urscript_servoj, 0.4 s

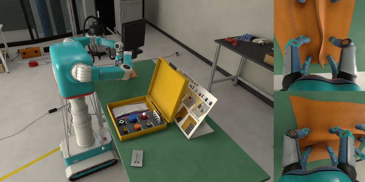R joints 77 8 -63 65 77 -80 27, 473 85 22, -4 25 -97, 76 64 13, 67, tips 0 -40 123, 41 0 123, 0 40 123, -42 0 123. L joints 65 55 -63 94 -88 79 -90, 480 224 22, -8 -23 -97, -74 -64 21, 70, tips 0 41 123, 40 0 123, 0 -43 124, -41 0 123. Torso joints 383. Base. Camera -149 -1463 952, 36 75 -56, 90 -44 -1
servoj([1.3471, 0.1458, -1.1017, 1.1371, 1.3382, -1.4008, 0.4640]) # right
rq_move(119) # right
set_thumb([0.000, -0.040, 0.123]) # right
set_index([0.041, 0.000, 0.123]) # right
set_middle([0.000, 0.040, 0.123]) # right
set_ring([-0.042, 0.000, 0.123]) # right
servoj([1.1319, 0.9667, -1.1082, 1.6321, -1.5363, 1.3789, -1.5737]) # left
rq_move(113) # left
set_thumb([0.000, 0.041, 0.123]) # left
set_index([0.040, 0.000, 0.123]) # left
set_middle([0.000, -0.043, 0.124]) # left
set_ring([-0.041, 0.000, 0.123]) # left
set_torso([0.383])
set_base([0.000, 0.000, 0.0000])

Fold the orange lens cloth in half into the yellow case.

servoj([1.3261, 0.1596, -1.1067, 1.2053, 1.3318, -1.4072, 0.5152]) # right
rq_move(118) # right
set_ring([-0.036, 0.000, 0.123]) # right
servoj([1.1103, 0.9915, -1.1073, 1.6864, -1.5316, 1.3725, -1.5445]) # left
rq_move(126) # left
set_thumb([0.000, 0.040, 0.123]) # left
set_index([0.041, 0.000, 0.123]) # left
set_middle([0.000, -0.036, 0.124]) # left
set_ring([-0.040, 0.000, 0.123]) # left
set_base([0.000, 0.000, -0.0001])
